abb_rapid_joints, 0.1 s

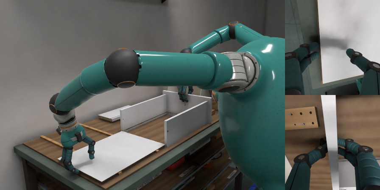R joints 120 68 -109 111 104 -66 -28, 453 -205 122, -1 -2 -100, 2 100 -2, 9, tips 0 -12 145, 12 14 145, -12 14 146. L joints 83 91 -93 80 -57 64 -95, 453 489 39, -1 -25 -97, 0 -97 25, 60, tips 0 39 145, 12 -38 147, -12 -38 146. Torso joints 451. Base. Camera -258 976 480, 64 -73 -24, -76 -65 -3
T_ROB_R: MoveAbsJ [120.0,67.6,-109.3,110.7,104.4,-66.2,-28.4], vmax, fine, tool0;
T_ROB_R: g_MoveTo 9.3;
T_ROB_R: Set_thumb [0.0,-12.1,144.8];
T_ROB_R: Set_index [11.5,14.1,145.0];
T_ROB_R: Set_middle [-11.5,14.5,145.7];
T_ROB_L: MoveAbsJ [82.8,91.2,-93.2,79.6,-57.0,63.6,-95.3], vmax, fine, tool0;
T_ROB_L: g_MoveTo 60.1;
T_ROB_L: Set_thumb [0.0,39.3,145.2];
T_ROB_L: Set_index [11.5,-38.0,146.8];
T_ROB_L: Set_middle [-11.5,-37.9,146.5];
Set_torso [451.3];
Set_base [0.0,0.0,0.0];

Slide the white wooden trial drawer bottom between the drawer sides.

T_ROB_R: MoveAbsJ [120.0,67.6,-109.4,110.7,104.4,-66.2,-28.4], vmax, fine, tool0;
T_ROB_R: g_MoveTo 0.0;
T_ROB_R: Set_thumb [0.0,17.5,127.8];
T_ROB_R: Set_index [11.5,-10.0,132.9];
T_ROB_R: Set_middle [-11.5,-10.6,133.6];
T_ROB_L: MoveAbsJ [82.9,91.2,-93.2,79.9,-57.2,63.4,-94.9], vmax, fine, tool0;
T_ROB_L: g_MoveTo 60.2;
T_ROB_L: Set_index [11.5,-37.6,146.5];
T_ROB_L: Set_middle [-11.5,-37.6,146.4];
Set_base [0.1,0.0,0.0];
